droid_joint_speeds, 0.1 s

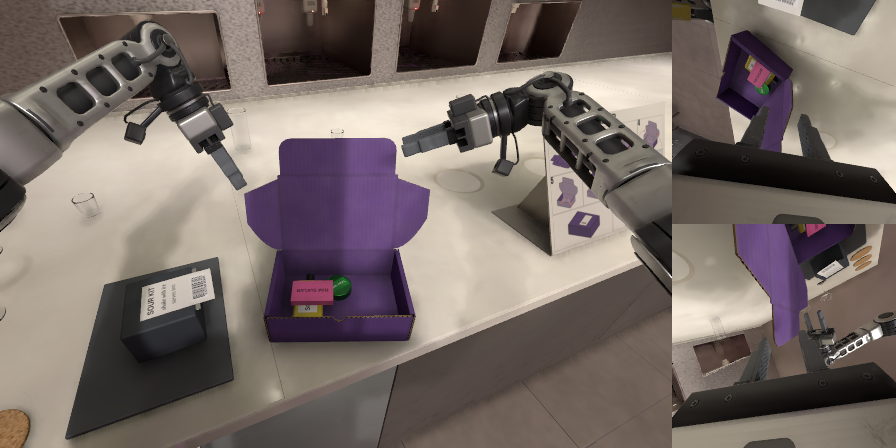R joints 75 25 -45 40 -66 82 -64, 636 -139 281, 15 90 -41, -97 22 14, 40. L joints 89 21 -70 40 -83 97 -45, 602 164 239, -5 -40 -92, 91 37 -20, 41. Torso joints 473. Base. Head -1 38. Camera 126 -1 508, 79 -1 -62, -2 -100 0

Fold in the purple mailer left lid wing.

[0.07, -0.29, -0.08, -0.38, -0.04, -0.01, -0.02, 0.66, -0.16, -0.03, -0.03, 0.02, -0.04, -0.20, 0.06, 0.66, -0.001, 0.000, 0.000, 0.00, 0.00, 0.00]
